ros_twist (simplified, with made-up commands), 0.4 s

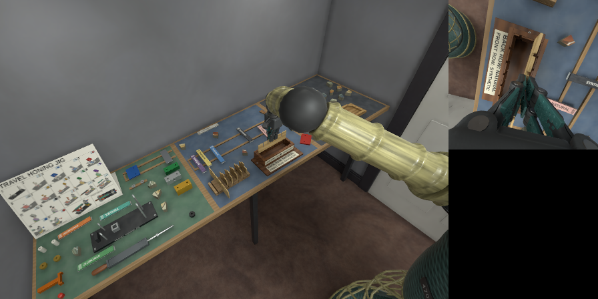R 619 -672 126, 0 0 -100, 70 -72 0, 3. Base. Camera 590 233 954, 23 -67 -71, -97 -21 -11

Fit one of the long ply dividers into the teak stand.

twist: {linear: {x: 0.000, y: 0.000, z: -0.012}, angular: {x: 0.00, y: 0.00, z: 0.00}}
gripper: {position: 0.000}
cmd_vel: {linear: {x: 0.000, y: 0.000}, angular: {z: 0.000}}
